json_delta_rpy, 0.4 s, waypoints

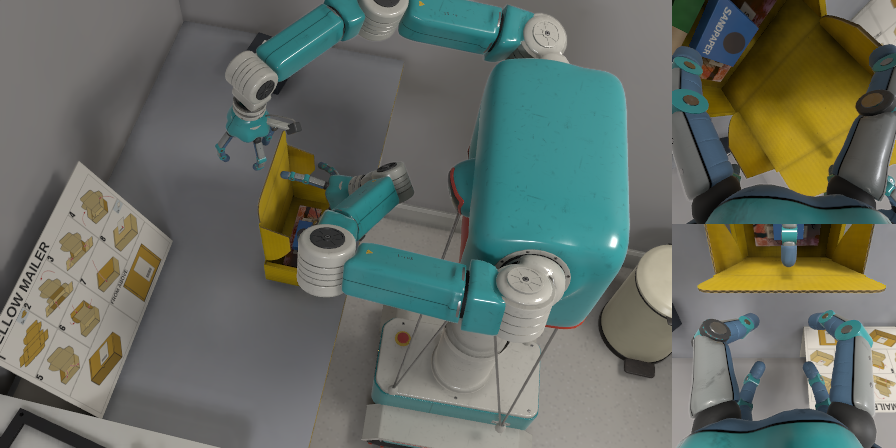R 565 -24 1103, 14 0 -99, 73 67 10, 72, tips 0 -43 123, 43 0 123, 0 43 123, -42 0 123. L 441 -13 963, 81 -4 -59, 5 100 0, 126, tips 0 94 109, 92 0 110, 0 -92 110, -94 0 110. Base. Camera 254 814 2283, 8 -51 -86, -98 -18 2

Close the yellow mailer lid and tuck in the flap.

{"right": {"position": {"x": -0.1, "y": -1.4, "z": -14.5}, "rotation": {"roll": 0.6, "pitch": -0.1, "yaw": 0.1}, "grip": 0.58, "thumb": {"thumb_x": 0.0, "thumb_y": -0.2, "thumb_z": 0.0}, "index": {"index_x": 0.6, "index_y": 0.0, "index_z": 0.4}, "middle": {"middle_x": 0.0, "middle_y": 0.2, "middle_z": -0.4}, "ring": {"ring_x": -0.3, "ring_y": 0.0, "ring_z": 0.4}}, "left": {"position": {"x": -0.2, "y": 0.0, "z": -24.4}, "rotation": {"roll": 0.0, "pitch": 0.1, "yaw": 0.0}, "thumb": {"thumb_x": 0.0, "thumb_y": 0.0, "thumb_z": -0.3}, "index": {"index_x": 1.3, "index_y": 0.0, "index_z": -1.1}, "middle": {"middle_x": 0.0, "middle_y": -0.7, "middle_z": -1.0}, "ring": {"ring_x": -0.3, "ring_y": 0.0, "ring_z": -0.2}}, "base": {"forward": 0.1, "left": 0.0, "turn_left": 0.0}}
